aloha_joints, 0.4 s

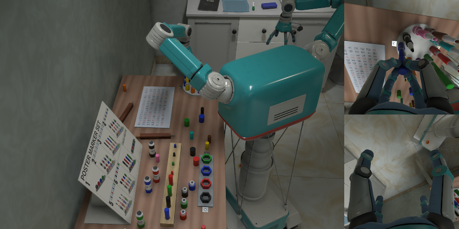R joints 138 91 -121 129 116 -78 -19, 341 -320 225, 0 0 -100, 31 95 0, 126, tips 0 -73 123, 72 0 123, 0 72 123, -72 0 123. L joints 118 54 -115 99 -59 64 -15, 476 196 147, -3 -2 -100, 38 -92 1, 10, tips 0 12 122, 10 0 122, 0 -11 122, -14 0 123. Torso joints 349. Base. Camera -950 879 1259, 68 -28 -68, -41 -91 -4
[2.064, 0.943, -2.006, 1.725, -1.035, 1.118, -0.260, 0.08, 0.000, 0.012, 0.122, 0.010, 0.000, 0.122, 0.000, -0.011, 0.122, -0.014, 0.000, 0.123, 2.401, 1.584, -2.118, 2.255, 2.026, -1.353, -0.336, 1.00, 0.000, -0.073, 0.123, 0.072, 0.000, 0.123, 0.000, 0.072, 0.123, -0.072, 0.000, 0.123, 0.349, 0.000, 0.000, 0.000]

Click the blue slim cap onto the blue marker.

[2.032, 0.932, -2.012, 1.723, -1.049, 1.087, -0.259, 0.00, -0.001, -0.008, 0.108, -0.017, 0.000, 0.102, -0.004, 0.017, 0.101, 0.017, 0.000, 0.099, 2.400, 1.580, -2.117, 2.250, 2.028, -1.353, -0.338, 1.00, 0.000, -0.073, 0.123, 0.072, 0.000, 0.123, 0.000, 0.072, 0.123, -0.072, 0.000, 0.123, 0.348, 0.000, 0.000, 0.000]
